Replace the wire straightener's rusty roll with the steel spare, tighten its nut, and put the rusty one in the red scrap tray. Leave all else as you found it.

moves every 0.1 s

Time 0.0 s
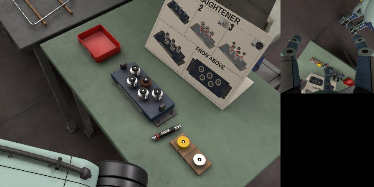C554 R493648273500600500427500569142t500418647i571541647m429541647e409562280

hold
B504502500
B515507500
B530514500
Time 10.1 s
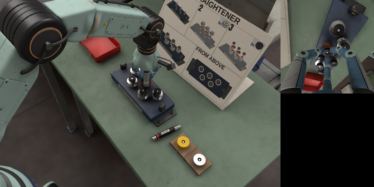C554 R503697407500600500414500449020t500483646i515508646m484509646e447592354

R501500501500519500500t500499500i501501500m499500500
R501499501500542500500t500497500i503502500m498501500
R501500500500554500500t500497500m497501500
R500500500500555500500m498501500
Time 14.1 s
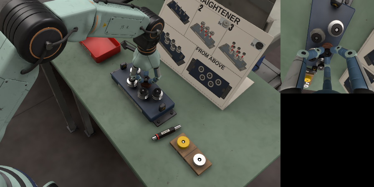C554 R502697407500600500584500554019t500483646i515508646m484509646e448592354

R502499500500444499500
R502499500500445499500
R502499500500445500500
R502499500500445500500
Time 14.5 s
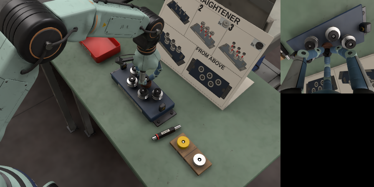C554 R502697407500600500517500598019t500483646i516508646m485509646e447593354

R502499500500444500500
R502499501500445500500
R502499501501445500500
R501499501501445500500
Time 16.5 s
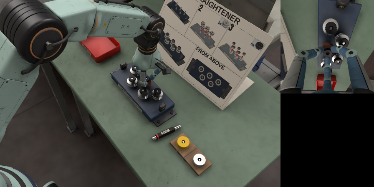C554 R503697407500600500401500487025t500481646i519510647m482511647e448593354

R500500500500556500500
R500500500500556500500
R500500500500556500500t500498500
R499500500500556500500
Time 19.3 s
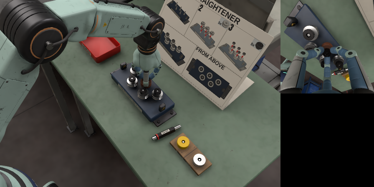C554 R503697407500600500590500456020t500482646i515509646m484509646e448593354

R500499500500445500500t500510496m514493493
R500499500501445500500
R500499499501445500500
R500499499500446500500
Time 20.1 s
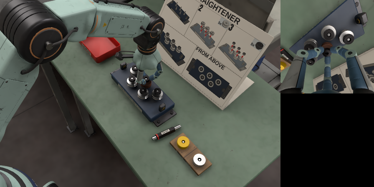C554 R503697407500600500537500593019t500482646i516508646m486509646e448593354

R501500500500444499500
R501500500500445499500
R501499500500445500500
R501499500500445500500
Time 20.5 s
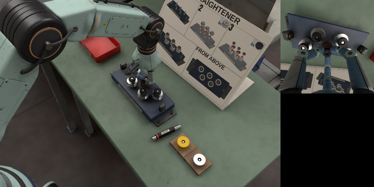C554 R502697407500600500466500594019t500482646i516508646m486510646e447592354

R501500500500445500500
R501500500500445500500
R501499500500445500500
R501499500501445500500
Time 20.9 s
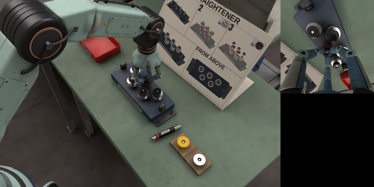C554 R503697407500600500408500539019t500482646i516509646m485510646e448593354

R501500501501444500500
R501499501500445499500
R501499501500448499500
R501500501500468500500
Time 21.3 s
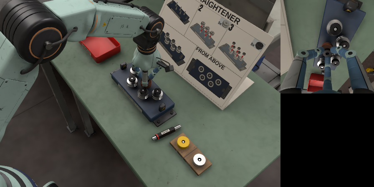C554 R503697407500600500411500455019t500483646i516509646m485510646e447592354

R501500501500488500500
hold
hold
R500499501501498500500t500507497i491493495m510494495
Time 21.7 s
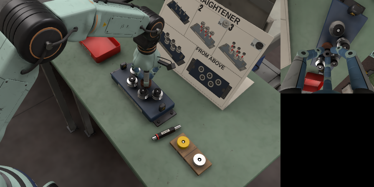C554 R503697407500600500413500450019t500483646i515509646m485510646e447593354

R500499501501499500500t500502499i497498499m503498499
R500500501500520500500t500499500i501501500m499500500
R500500501500543500500t500497500i503502500m497501500
R500500500500554500500t500496500i503502500m496501500
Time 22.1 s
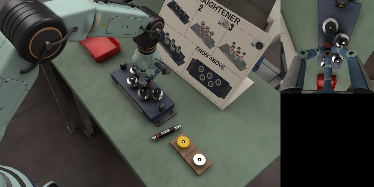C554 R503697407500600500403500477024t500481646i518510646m484512646e447592354

R500500500500556500500
R500500500500556500500t500498500
R500500500500555500500t500498500m498500500
R500500500500555500500i501500500
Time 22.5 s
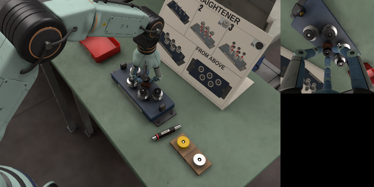C554 R503697407501600500424500565030t500477646i520512647m480513647e447592354

R500500500500555501500
R500500500500556501500
R500500500500556500500
R500500500500555500500
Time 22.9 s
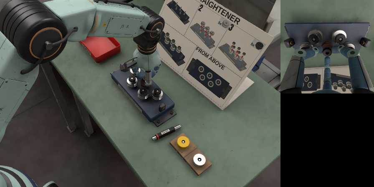C554 R503697407500600500498500600031t500477646i520512647m480512647e447592354

R500500500500556500500
R500500500500556500500
R500500500500555500500
R500500500500555500500
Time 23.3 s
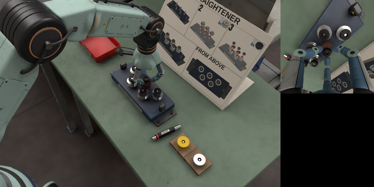C554 R503697407500600500565500576031t500477646i520512647m480512647e447592354

R500500500500556500500
R500500500500556500500
R500500500500556500500
R500500500500555500500
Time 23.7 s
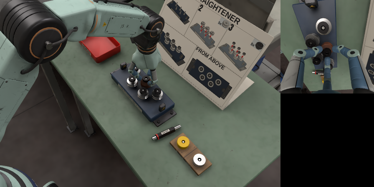C554 R503697407500600500600500491031t500477646i520512647m480512647e447592354

R500500500500555500500
R500500500500555500500
R500500500500556500500t500504500i496498500m504497500
R500500500500555500500
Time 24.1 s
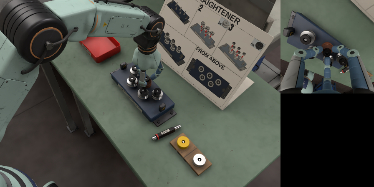C554 R503697407500600500569500427030t500478646i520511647m480512647e448593354

R500500500500552500500i496498500m504497500
R500500500500533500500t500504501i496497500m504497500
R500500500500508499500i496498500m500499500
R500500500500479499500t500501500i498499499m502497499
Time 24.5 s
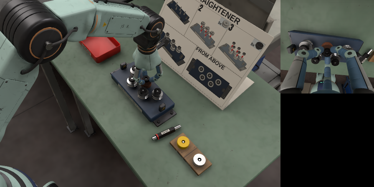C554 R503697407500600500531500405022t500481647i516509647m483511647e447592354

R500500500500456500500t500504497i493496496m508494496
R500500500500447500500t500507496i490493494m512493494
R500500500500445500500t500509495i490492494m513494493
R500500500500445500500t500510495i489492494m514494493
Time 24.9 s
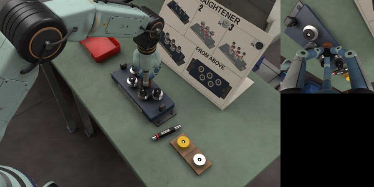C554 R503697407500600500590500456020t500482646i514509646m485509646e447592354

R500500500500445500500i489491493
R500499500500445500500
R500499500500445500500
R500499500500445500500
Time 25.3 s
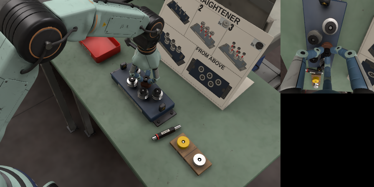C554 R503697407500600500593499536019t500482646i515509646m485509646e447592354

R500499500500445500500
R500499500500445500500
R501499500500444500500
R501499499500445500500
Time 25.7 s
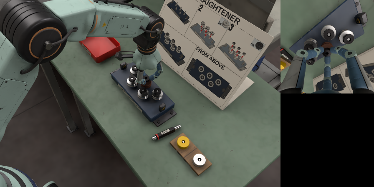C554 R503697407500600501537499593019t500481646i515508646m486509646e447592353

R501499499500445500500
R501499500499445500500t500510495m511493494
R501499500500445500500
R501499500500445500500
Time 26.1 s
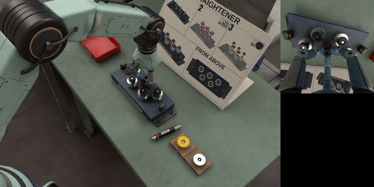C554 R503697407499600500457500590019t500482646i516509646m486510646e448593354

R501499500500445499500
R501499500500445499500
R501499500500445500500
R501499500500445500500i487491493m510492494
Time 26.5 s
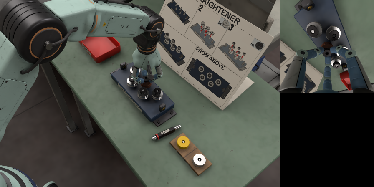C554 R502697407500600500404500529019t500482646i516509646m486510646e447592354

R501499500501446500500
R501499500501445500500
R502499500500448499500
R501499501500467499500
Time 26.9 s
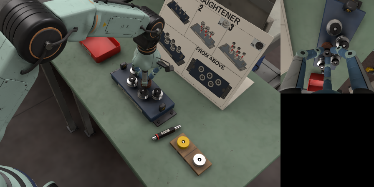C554 R503697406500600500411500455019t500482645i515509646m485510646e447592354

R501499501
hold
hold
R501499501500497500500t500505498i494495497m506496497
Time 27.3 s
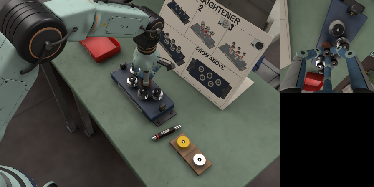C554 R503697406500600500413500450019t500482645i515509646m485510646e447592354

R501499501500499500500t500501500i499500500m501500500
R501499501500520500500t500498500i502501500m498501500
R501500501500543499500t500496500i503501500m497501500
R500500500500554499500
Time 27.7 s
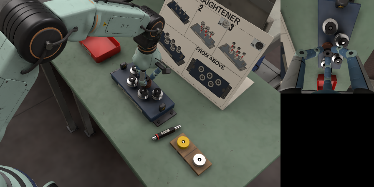C554 R503697407500600500401500487026t500479646i518510647m482512647e447592354

R500500500500555500500t500499500
R500500500500556500500
R500501500500556500500
R500500500500556500500i501501500m499501500
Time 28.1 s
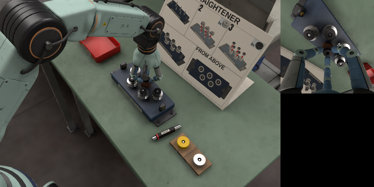C554 R503697407500600500425500566027t500479646i519511647m482512646e447592354

R500500500500555500500t500498501m498501500
R500500500500555500500i502501500
R500500500500555500500
R500500500500556500500t500499500m499500500
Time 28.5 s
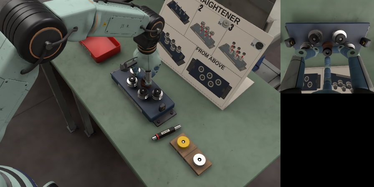C554 R503696407500600500498500600031t500477646i520512647m480512646e447592354

R500500500500556500500t500499500
R500500500500555500500
R500500500500556500500
R500500500500555500500
